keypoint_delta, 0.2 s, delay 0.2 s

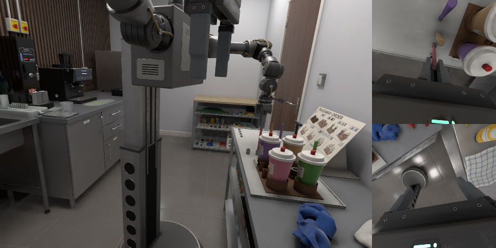R 40 2 321, 0 100 0, -40 0 -92, 110. L 423 279 1052, 0 100 0, -15 0 -99, 17. Base. Camera 463, 1 27 96, 100 -5 0

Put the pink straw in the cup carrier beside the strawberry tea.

R500500500 L500502500501499509498499489 B500500500
